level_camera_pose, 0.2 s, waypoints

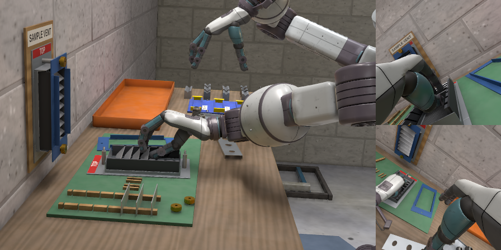R 104 253 1609, 0 100 0, -100 0 3, 119, tips 21 -14 152, 30 130 154, 6 130 155. L -78 460 1419, -68 73 0, 73 68 2, 11, tips 21 -41 153, 30 -73 155, 6 -73 154. Base. Camera 512, 1 26 96, 100 -5 0
R526563652500600500400500503119t500500500i500500500m500500500 L481615605432573500573568502011t500500500i500500500m500500500 B500500500

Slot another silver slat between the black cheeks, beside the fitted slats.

Lt500499500m500499500
